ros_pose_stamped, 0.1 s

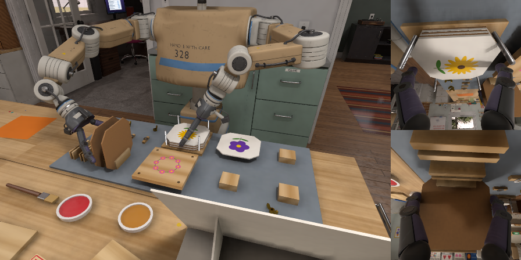R 552 -156 63, 0 73 -69, -100 0 0, 126, tips 0 -77 145, 0 77 145. L 372 59 52, 1 -50 -87, 100 0 1, 126, tips 0 86 140, 0 -85 140. Base. Camera 1062 298 482, -83 -26 -50, -30 95 0
right_pose: {position: {x: 0.5520, y: -0.1555, z: 0.0634}, orientation: {x: -0.648, y: 0.650, z: 0.280, w: 0.280}}
right_gripper: {position: 0.1261}
right_thumb: {thumb_x: 0.0000, thumb_y: -0.0772, thumb_z: 0.1448}
right_index: {index_x: 0.0000, index_y: 0.0767, index_z: 0.1451}
left_pose: {position: {x: 0.3717, y: 0.0590, z: 0.0516}, orientation: {x: 0.683, y: 0.684, z: -0.177, w: 0.186}}
left_gripper: {position: 0.1261}
left_thumb: {thumb_x: 0.0000, thumb_y: 0.0858, thumb_z: 0.1396}
left_index: {index_x: 0.0000, index_y: -0.0850, index_z: 0.1400}
base: {forward: 0.0000, left: 0.0000, turn_left: 0.000}

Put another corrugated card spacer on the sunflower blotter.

right_pose: {position: {x: 0.5515, y: -0.1549, z: 0.0656}, orientation: {x: -0.648, y: 0.650, z: 0.281, w: 0.279}}
right_gripper: {position: 0.1224}
right_thumb: {thumb_x: 0.0000, thumb_y: -0.0714, thumb_z: 0.1472}
right_index: {index_x: 0.0000, index_y: 0.0670, index_z: 0.1488}
left_pose: {position: {x: 0.3720, y: 0.0608, z: 0.0702}, orientation: {x: 0.683, y: 0.683, z: -0.177, w: 0.186}}
left_thumb: {thumb_x: 0.0000, thumb_y: 0.0860, thumb_z: 0.1388}
left_index: {index_x: 0.0000, index_y: -0.0846, index_z: 0.1395}
base: {forward: 0.0000, left: -0.0001, turn_left: 0.000}
